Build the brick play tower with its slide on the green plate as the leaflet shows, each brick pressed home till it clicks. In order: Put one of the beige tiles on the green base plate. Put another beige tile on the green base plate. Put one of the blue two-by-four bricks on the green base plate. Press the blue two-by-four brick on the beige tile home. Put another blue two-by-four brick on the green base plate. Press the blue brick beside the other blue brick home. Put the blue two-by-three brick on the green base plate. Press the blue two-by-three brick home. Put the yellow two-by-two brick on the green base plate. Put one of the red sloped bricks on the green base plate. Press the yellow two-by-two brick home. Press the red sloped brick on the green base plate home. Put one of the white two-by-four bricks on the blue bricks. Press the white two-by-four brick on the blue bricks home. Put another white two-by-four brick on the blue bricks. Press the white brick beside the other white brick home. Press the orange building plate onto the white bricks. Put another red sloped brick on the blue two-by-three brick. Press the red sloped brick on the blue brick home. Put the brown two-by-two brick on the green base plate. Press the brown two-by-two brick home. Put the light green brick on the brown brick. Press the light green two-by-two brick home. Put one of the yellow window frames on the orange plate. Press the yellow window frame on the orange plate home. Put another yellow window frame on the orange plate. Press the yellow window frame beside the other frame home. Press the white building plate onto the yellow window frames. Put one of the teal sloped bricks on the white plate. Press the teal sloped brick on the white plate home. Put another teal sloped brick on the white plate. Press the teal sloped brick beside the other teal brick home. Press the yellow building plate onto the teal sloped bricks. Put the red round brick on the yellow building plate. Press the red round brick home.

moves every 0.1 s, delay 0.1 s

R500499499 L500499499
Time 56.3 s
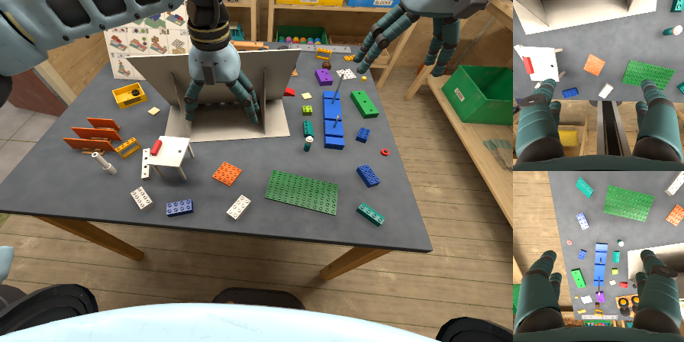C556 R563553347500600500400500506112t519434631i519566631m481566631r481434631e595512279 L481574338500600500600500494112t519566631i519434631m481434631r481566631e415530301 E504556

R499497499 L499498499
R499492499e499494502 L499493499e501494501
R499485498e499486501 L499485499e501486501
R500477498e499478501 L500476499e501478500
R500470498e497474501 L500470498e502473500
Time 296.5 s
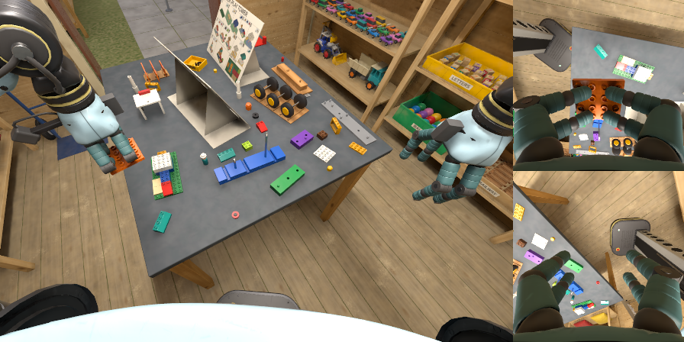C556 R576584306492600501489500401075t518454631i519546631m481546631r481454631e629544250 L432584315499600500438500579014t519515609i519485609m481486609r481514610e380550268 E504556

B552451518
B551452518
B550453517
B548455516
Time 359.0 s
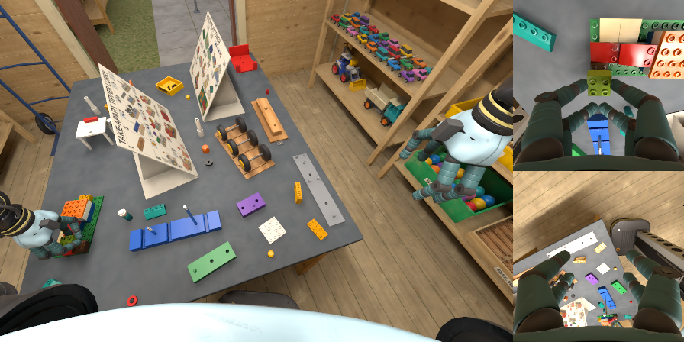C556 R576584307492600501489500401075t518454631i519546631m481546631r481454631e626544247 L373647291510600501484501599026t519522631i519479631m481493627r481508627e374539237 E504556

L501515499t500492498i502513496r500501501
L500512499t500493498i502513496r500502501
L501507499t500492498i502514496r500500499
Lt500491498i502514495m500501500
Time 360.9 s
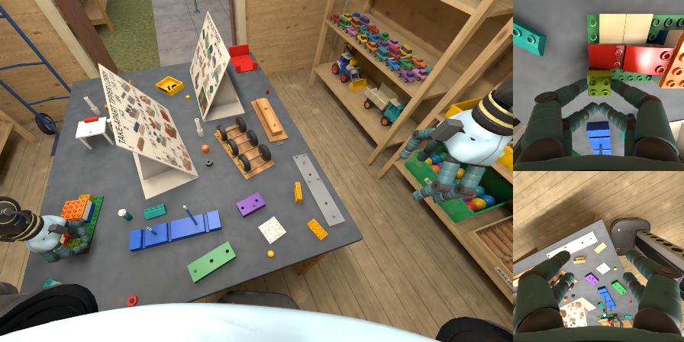C556 R576584307492600501489500401075t518454631i519546631m481546631r481454631e626544247 L373654291511599502485500599026t519522631i519480631m481493627r481507627e373542239 E504556

Li503515495r500501500
Lt500493498i502511496m500499500
Lt500498500i501504499m500501500r500499500
Lt500501500i500499500m500499500r500500499
Lt500503500i500497500m500497500r500502500
Lt500505500i500495500m500495501r500505501
Lt500508500i500493500m500485503r500515503
Lt500504500i500495500m500484503r500516503
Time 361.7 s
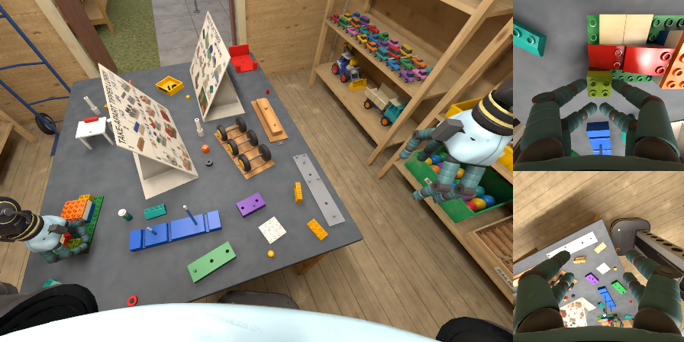C556 R576584307492600501489500401075t518454631i519546631m481546631r481454631e627544247 L373654291511599502485500599037t519528631i519474631m481487628r481512628e373542239 E504556

Lt500501500m500486503r500514503
L501498499t500498500m500491502r500509502
L501494499m500495501
L501489499
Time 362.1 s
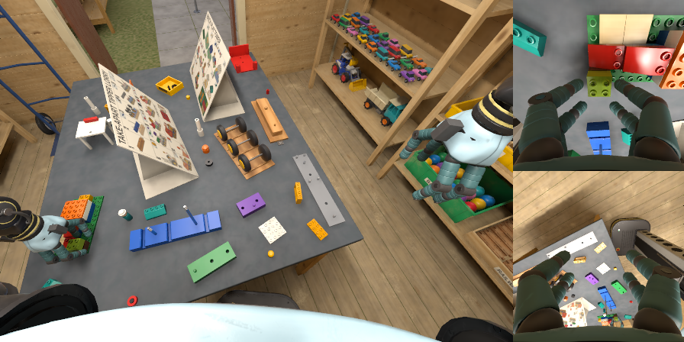C556 R576584307492600501489500401075t518454631i519546631m481546631r481454631e627544247 L373654291511599502485500599040t519528631i519472631m481474631r481526631e373542239 E504556

L500486500
L500485499r500501500
L501487499
L502491500t500495500i500505500m500505500r500495500
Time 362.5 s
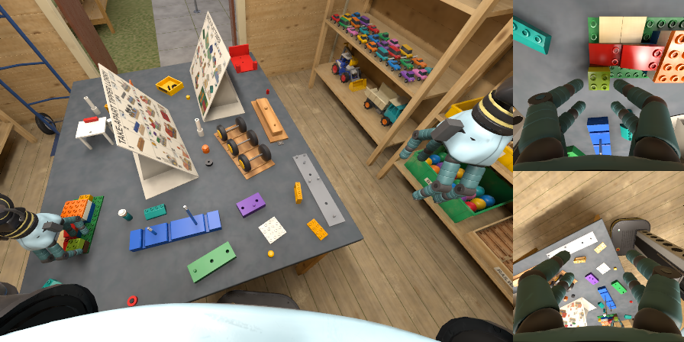C556 R576584307492600501489500401075t518454631i519546631m481546631r481454631e627544247 L373649291511599502485500599040t519528631i519472631m481473631r481527631e374539237 E504556

L501494500r500495500
Lt500495500i500505500m500505500
Lt500495500i500505500m500505500r500496500
Lt500495500i500505500m500505500r500496500
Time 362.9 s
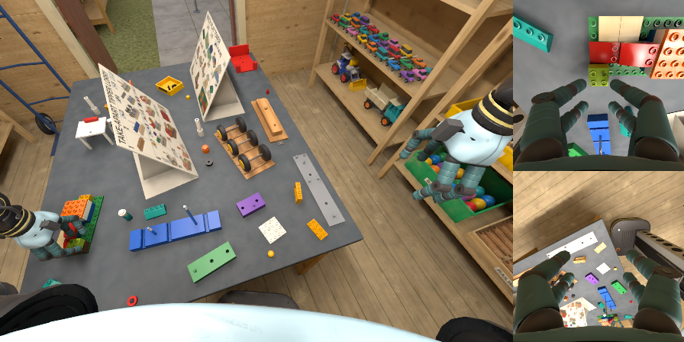C556 R576584307492600501489500401075t518454631i519546631m481546631r481454631e627544247 L373648291511599502485500599029t519522631i519477631m481478631r481522631e374538237 E504556

Lt500495500i500505500m500505500r500496500
Lt500495500i500505500m500505500r500496500
Lt500495500i500505500m500505500r500496500
Lt500495500i500505500m500505500r500496500
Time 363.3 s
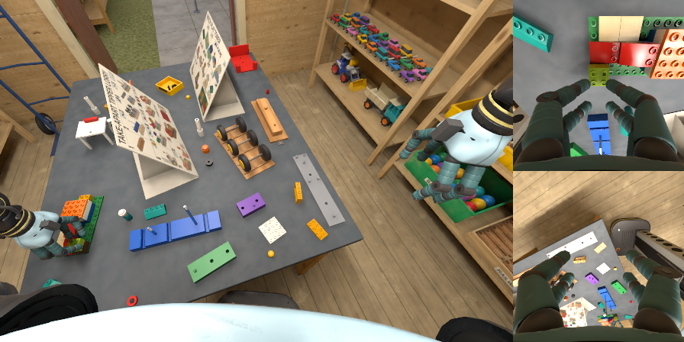C556 R576584307492600501489500401075t518454631i519546631m481546631r481454631e627544247 L373648291511599502485500599017t519516631i519483631m481484631r481518631e374538237 E504556

Lt500495500i500505500m500505500r500496500
Lt500495500i500505500m500505500r500496500
Lt500495500i500505500m500505500r500496500
Lt500495500i500505500m500505500r500496500
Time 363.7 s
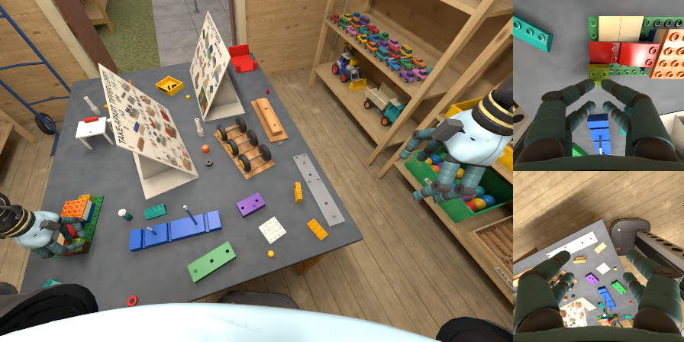C556 R576584307492600501489500401075t518454631i519546631m481546631r481454631e627544247 L373648291511599502485500599005t519510631i519488631m481489631r481513631e374538237 E504556

Lt500495500i500505500m500505500r500496500
Lt500496500i500505500m500505500r500496500
Li500505500r500498500
L501500499t500493497i500511495m500510495r500490496
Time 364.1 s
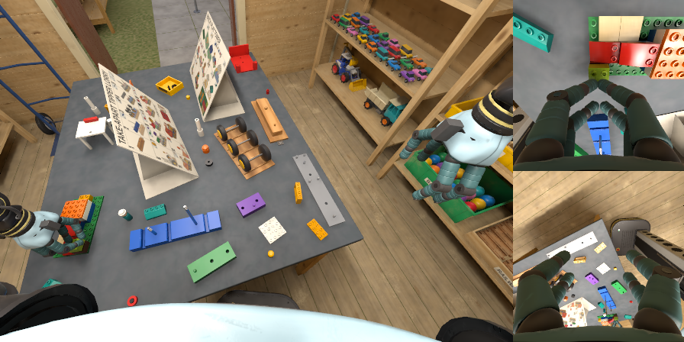C556 R576584307492600501489500401075t518454631i519546631m481546631r481454631e627544247 L373648291511599502485500599000t519506631i519492632m481494631r481509631e374538237 E504556

L501504499t500489495i500515492m500514493r500486494
L500507499t500496498i500506497m500504498r500495498
L500508499i500505498
L499507499i500505498r500497499
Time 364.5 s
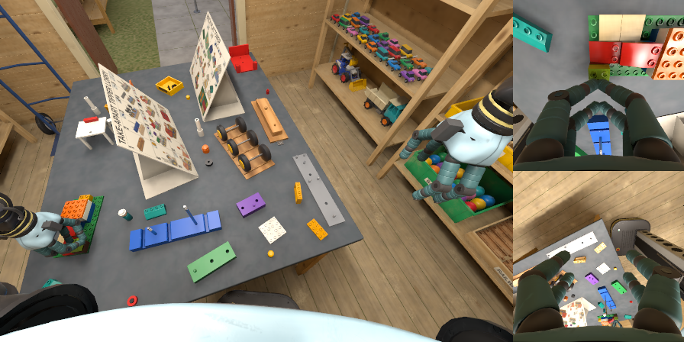C556 R576584307492600501489500401075t518454631i519546631m481546631r481454631e627544247 L373650291511599502485500599000t519505631i519493631m481495630r481508630e374539237 E504556

L500506499i500505498
L499508500t500488493i500519489m500517490r500483491
L499509500500500500500t500479487i500532478m500530479r500470480
L498509500t500474482i500538470m500536471r500464472
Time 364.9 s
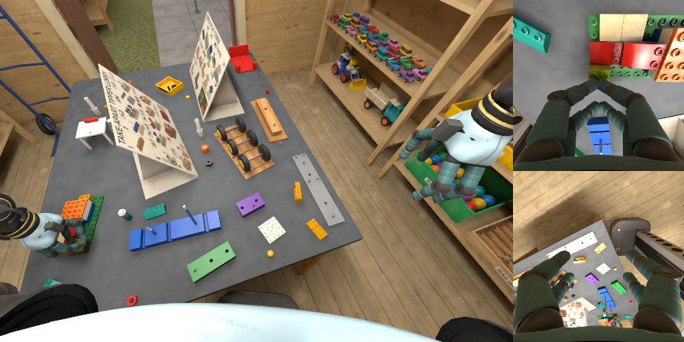C556 R576584307492600501489500401075t518454631i519546631m481546631r481454631e626544247 L373651291511599501485500599000t519504630i519494630m481497630r481507630e373540239 E504556

L498509500t500475483i500537472m500535472r500465473
L498509501m500534472
hold
hold
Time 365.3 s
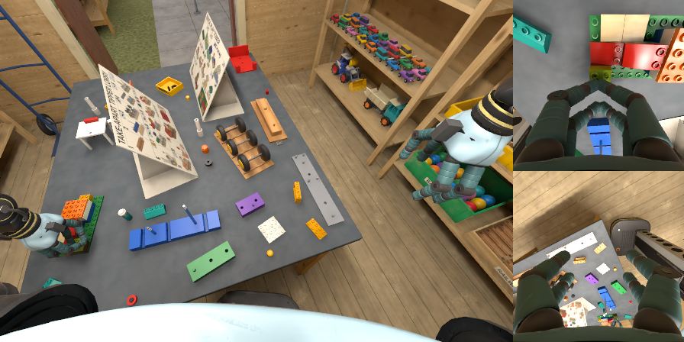C556 R576584307492600501489500401075t518454631i519546631m481546631r481454631e625544248 L372651291510599501485500599000t519504630i519495629m481498630r481507630e372541239 E504556

L498506501
L499502501t500478485i500533476m500531475r500468476
L499497501t500483490i500525484m500523484r500476484
L499491500t500488493i500520488m500518488r500481488
L500484500t500498496i500510493m500507493r500491493
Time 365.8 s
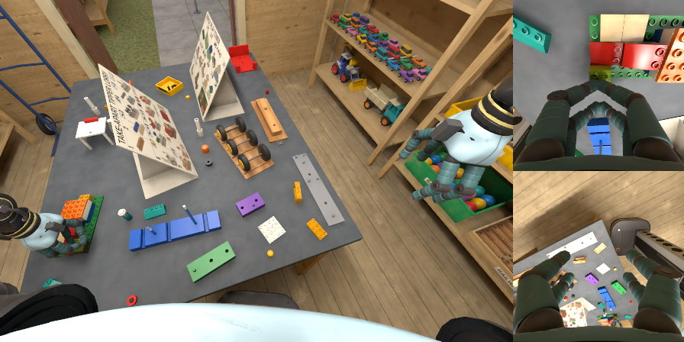C556 R576584307492600501489500401075t518454631i519546631m481546631r481454631e626544247 L373650291510599501485500599000t519504630i519494630m481497630r481507630e373540238 E504556

L501479498t500516501i500488500m500485500r500512500
L501479498t500525502i500473502m500470502r500526502
L502482498t500527503i500471503m500470503r500527503
L501489500t500517500i500480501m500480501r500519501
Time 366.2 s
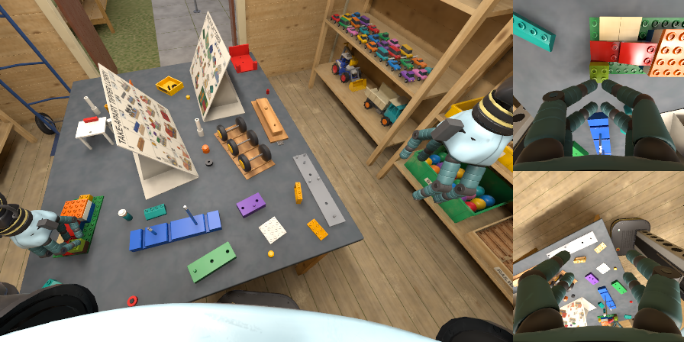C556 R576584307492600501489500401075t518454631i519546631m481546631r481454631e626544247 L373644291511599502485500599026t519522631i519480631m481480631r481521631e374536235 E504556

L500495500t500507500i500491500r500508500
Li500498500m500498500r500502500
L500499499
Lt500499500i500501500m500501500r500499500
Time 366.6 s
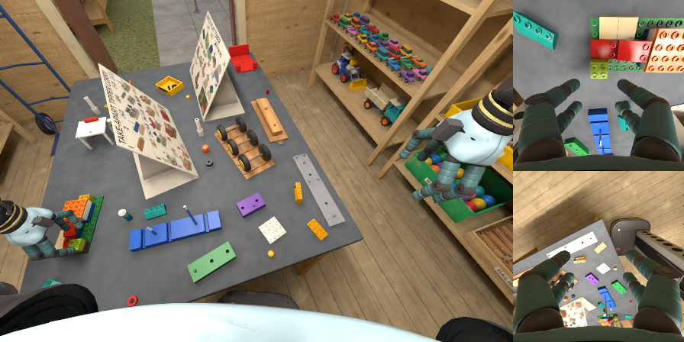C556 R576584307492600501489500401075t518454631i519546631m481546631r481454631e627544247 L373642291511599502485500599050t519533631i519467631m481467631r481533631e375535234 E504556

hold
R497506502 L505494501500499500500t500513500i500487500m500487500r500513500
R489516507 L514485505500497500500i500486500m500486500r500514500e501497494
R480528513500499500500 L526474509500490500500r500512500
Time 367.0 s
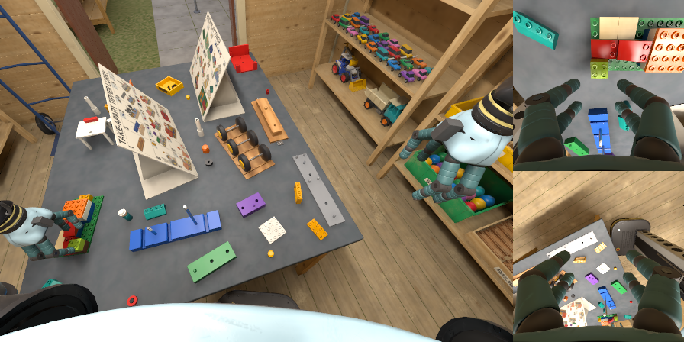C556 R576585307492600501489500401075t518454631i519546631m481546631r481454631e626544248 L374641291511599502484500599060t519539632i519462632m481462631r481538631e375535234 E504556

R473538518500498500500 L536465513500481500500m500495500r500505500
R467546522501497501500 L543458515500472500500i500498500
R463552524501496501500 L548453517500466500500
R460556526501496501500 L552449518500463499500
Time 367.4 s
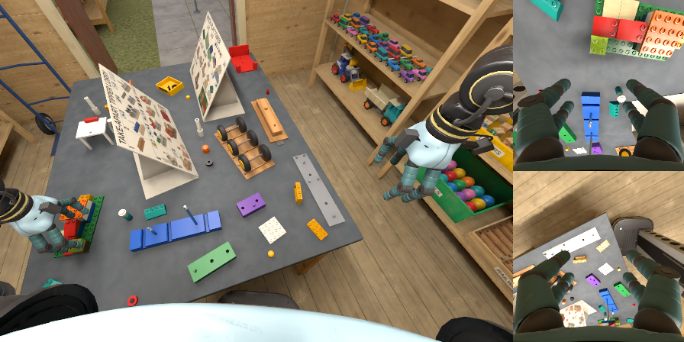C556 R567598314493600500491499400075t518454631i519546631m481546631r481454631e623544260 L386630296510599504462500593076t519546631i519454632m481454631r481546631e376531231 E504556

R459557526501496501500 L553448519500462499500
R458558527501496501500e470512550 L554448519500462499500
R458558527502496501500 L554448519500462499500
R458558527502496501500 L554448519500461499500
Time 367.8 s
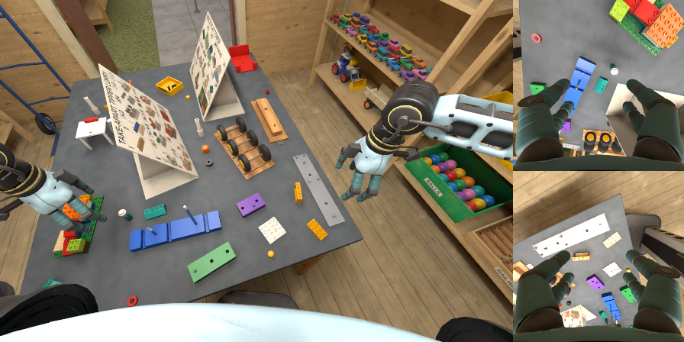C556 R553617323492600499496498400075t518454631i519546631m481546631r481454631e613547277 L403612303507599508426499568076t519546631i519454632m481454631r481546631e376530232 E504556

R458558527502496501500 L554447519500461499500
R460555526502496501500 L552449518500463499500
R463551524502496501500 L547453517500466499500
R468543520 L540460514501473499500e504556564
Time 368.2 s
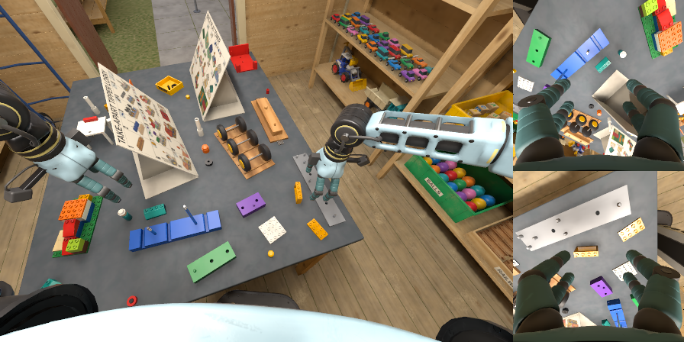C556 R539636332492600499501499400075t518454631i519546631m481546631r481454631e599556290 L421594310502599510404499530076t519546631i519454632m481454631r481546631e373542246 E504556

R474536516501498501500 L533467512501481499500e511549560
R482525511 L525476508500489499500
R490514506
L508494500
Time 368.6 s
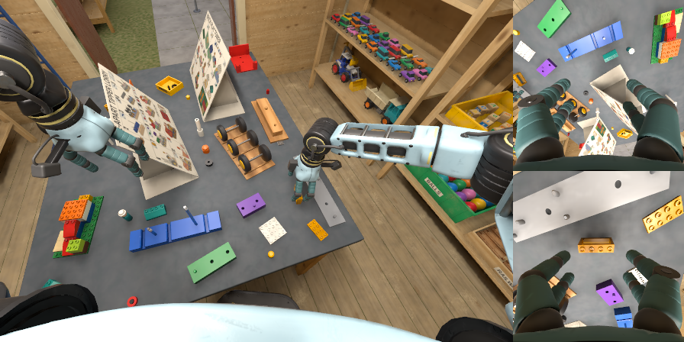C556 R530648337491600499503499400075t518454631i519546631m481546631r481454631e590562294 L431584314500599511400500508076t519546631i519454632m481454631r481546631e376556262 E504556

hold
R500499498501500500500
hold
hold
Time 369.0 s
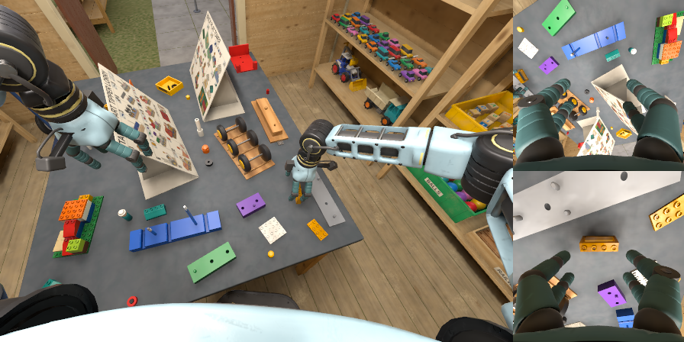C556 R530648337491600500503500400075t518454631i519546631m481546631r481454631e590562294 L432583314501599511400500507076t519546631i519454632m481454631r481546631e377556263 E504556

R501507500
R500513499
R500520498
R500522498
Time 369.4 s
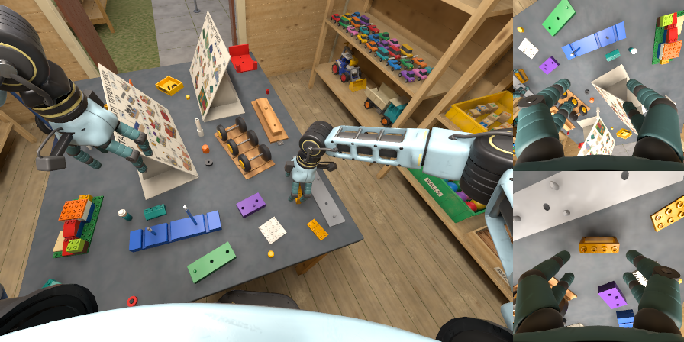C556 R529651337491600500503500400075t518454631i519546631m481546631r481454631e589564294 L432584314501599511400500508076t519546631i519454632m481454631r481546631e377556263 E504556

R501521499
R500518499
R501513499
R501509499501501500500t500507500i500494500m500494500r500506500
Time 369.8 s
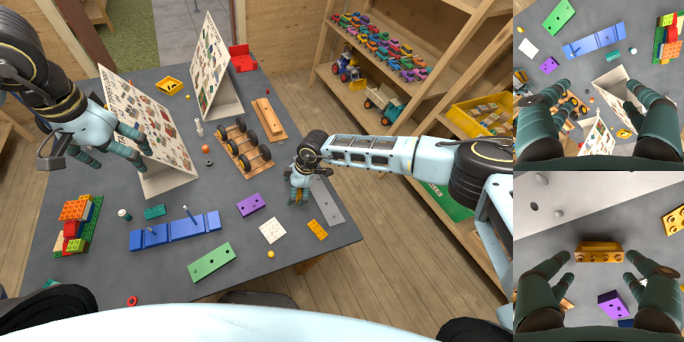C556 R529658337491600499503500400075t518454631i519546631m481546631r481454631e587567294 L432584314501599511400500508076t519546631i519454632m481454631r481546631e377556263 E504556

Rt500511500i500489500r500511500
Rt500506500i500495500r500505500
Rt500505500i500495500m500495500r500505500
Rt501500500i500501500m500495500r500504500
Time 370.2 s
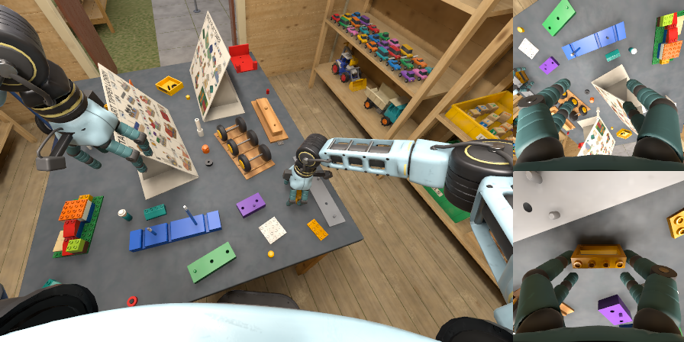C556 R529660337491600500503501400062t518461631i519539631m481540631r481461631e586568294 L432584314501599511400500508076t519546631i519454632m481454631r481546631e377556263 E504556

Rt500506500i500491500m500491500r500509500
Rt500517497i500474495m500476496r500525495
Rt500527494i500460488m500464489r500537488
Rt500522495i500465490m500474492r500526491
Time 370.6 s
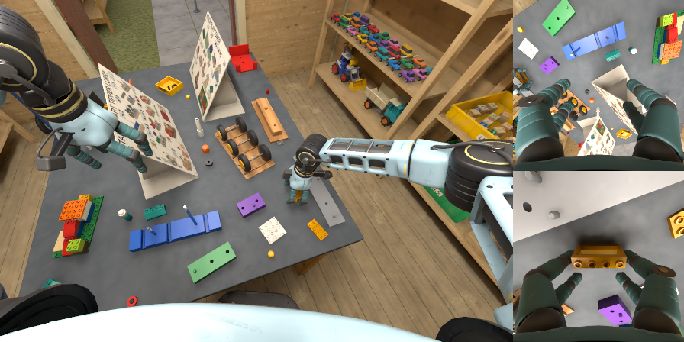C556 R529660337491600500503501400058t518464631i519538631m481525630r481476630e586568294 L432584314501599511400500508076t519546631i519454632m481454631r481546631e377556263 E504556

Rt500515498i500475495m500496499r500504499
Rt500510499i500482497m500514505r500485506
Rt500507500i500487499m500519506r500481507
Rt500505500i500490499m500517504r500482505
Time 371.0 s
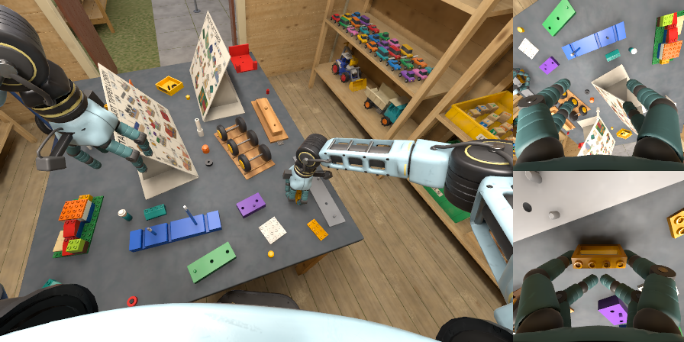C556 R529660337491600500503501400058t519464631i519538631m481516628r481486627e586568294 L432584314501599511400500508076t519546631i519454632m481454631r481546631e377556263 E504556

Rt500504500i500493499m500513502r500487502
Rt500503500i500495500m500510501r500490501
Rt500502500i500496500m500508501r500493501
Rt500501500i500497500m500506501r500494501
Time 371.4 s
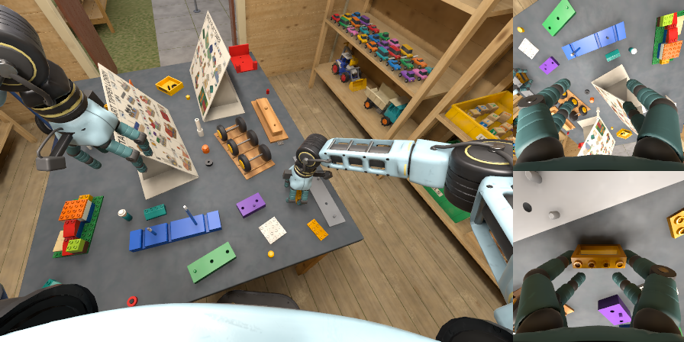C556 R529660337491600500503501400060t519463631i519539631m481531631r481470631e586568294 L432584314501599511400500508076t519546631i519454632m481454631r481546631e377556263 E504556

Rt500503500i500494500m500502500r500499500
R501500498t500506499i500489499m500495499r500505499
Rt500511499i500484498m500488498r500512498
Rt500512498i500481497m500487498r500513497
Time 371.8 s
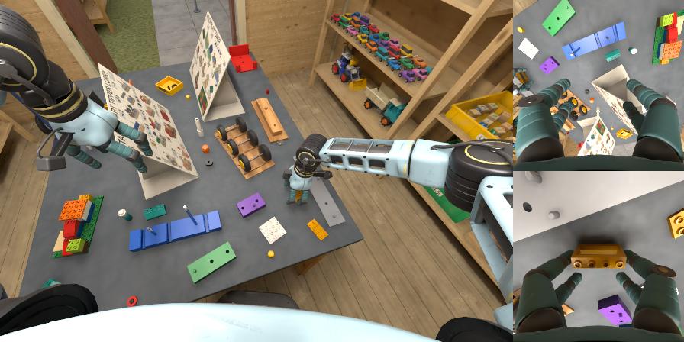C556 R529660337491600500503501400059t519463631i519538631m481533631r481469631e587568294 L432584314501599511400500508076t519546631i519454632m481454631r481546631e377556263 E504556

R501499499t500509499i500485498m500494499r500506499
Rt500506500i501489499m500502501r500498501
Rt500504500i501492500m500508502r500492502
R501498499t500502500i501495500m500510502r500490502
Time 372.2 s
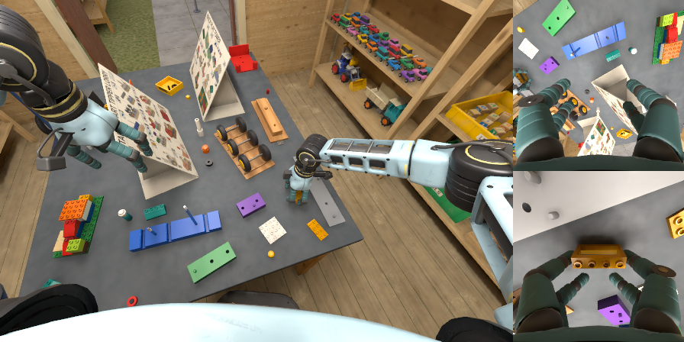C556 R530660337491600500503501400059t519463631i519538631m481525630r481476630e587568294 L432584314501599511400500508076t519546631i519454632m481454631r481546631e377556263 E504556

R501494499i501497500m500509501r500491501
R504487497500499500500t500501500i501497500m500507500r500493500
R511478493500498500500t500502500i501496500m500503500r500497500
R518469488500494500500t500505499i501491499m500496499r500504499
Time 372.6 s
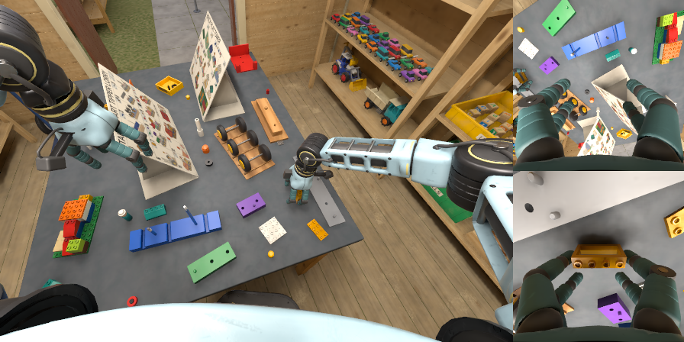C556 R530657337491600500503501400060t519462631i519539631m481535631r481466631e589566294 L432584314501599511400500508076t519546631i519454632m481454631r481546631e377556263 E504556

R525461483500488500500t500510499i501485498m500489498r500511498
R530453479500482500500t500515498i501477496m500482497r500518496e537470481
R534447477499478500500t500512499i501481497m500488498r500511498e539468476
R536444475499476500500t500508499i501486498m500499500r500501500e538468472
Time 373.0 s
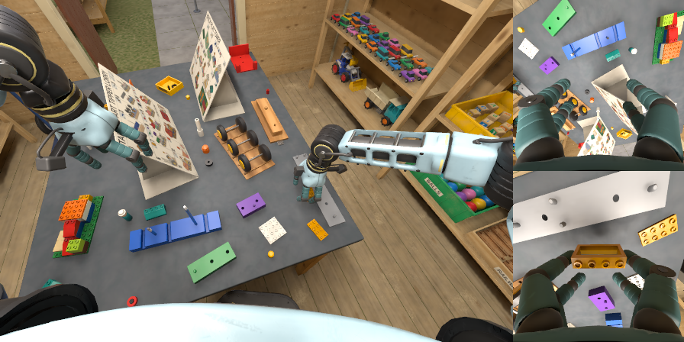C556 R538644332491600500517501402058t519464631i519538631m481524629r481478629e601557288 L432584314501599511400500508076t519546631i519454632m481454631r481546631e377556263 E504556

R537442475499476500500t500505500i501490499m500508502r500492502
R537442474499475500500t500504500i501493499m500511502r500489502
R537442474499475499500t500503500i501495500m500510502r500490502
R537442474499475499500t500502500i501496500m500508501r500492501
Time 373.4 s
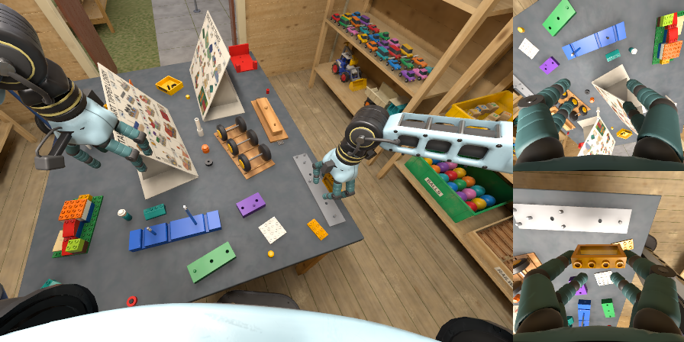C556 R551624324491600498544502410059t519463631i519538631m481529631r481472630e613547276 L432583314501599511400500508076t519546631i519454632m481454631r481546631e377556263 E504556

R537442475499475499500i501497500m500506500r500494500
R537442475499475500500i501496500m500503500r500497500
R537442475499475500500t500505499i501491499m500497499r500504499
R535444476499476500500t500509499i501485499m500490499r500510499
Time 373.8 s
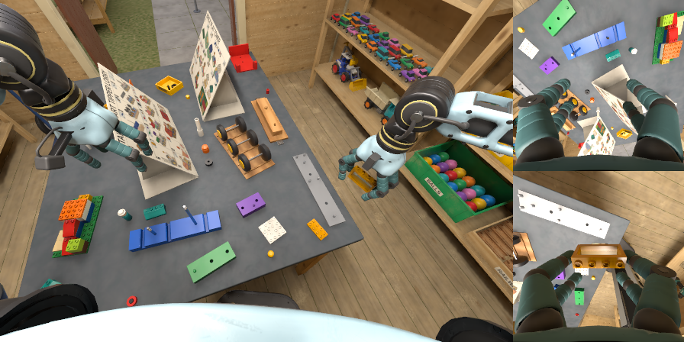C556 R563605316493600496567502426060t519463631i519539631m481535631r481466631e622544262 L432583314501599511400500508076t519546631i519454632m481454631r481546631e377556263 E504556

R532448477498478499500t500513498i501479497m500484497r500516497
R528456480498482499500t500511498i501482497m500490498r500510498
R523464484499488499500t500507500i501488499m500499500r500501500
R516474489499493500500t500505500i501491499m500507501r500493501
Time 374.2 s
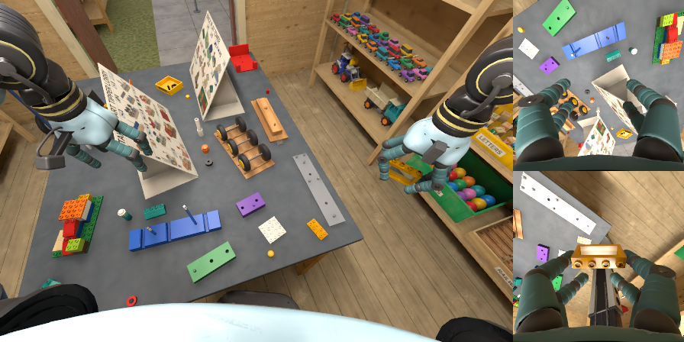C556 R574588309494600494583501444058t519464631i519538631m481523629r481479629e625543253 L432583315501599511400500508076t519546631i519454632m481454631r481546631e377557264 E504556

R509485493t500503500i501494500m500510502r500490502
Rt500503500i501495500m500509501r500491502
Rt500502500i501497500m500507501r500492501
Rt500501500i501497499m500506500
